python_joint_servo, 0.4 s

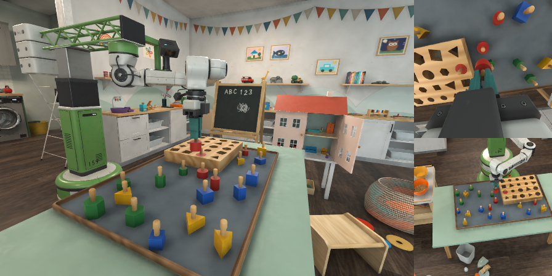R joints -26 88 86 83 -87 -93 -57, 840 -163 899, 1 0 -100, 0 -100 0, 12. Torso joints 318. Base. Camera 1152 -730 1050, -41 88 -24, 90 43 3
arm.servo_j([-0.450, 1.531, 1.504, 1.444, -1.516, -1.624, -0.990])
arm.gripper.move(0.012)
torso.move(0.318)
base.move(0.000, 0.000, 0.000)

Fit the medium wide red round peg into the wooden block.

arm.servo_j([-0.685, 1.520, 1.503, 1.569, -1.516, -1.634, -0.880])
arm.gripper.move(0.000)
torso.move(0.319)
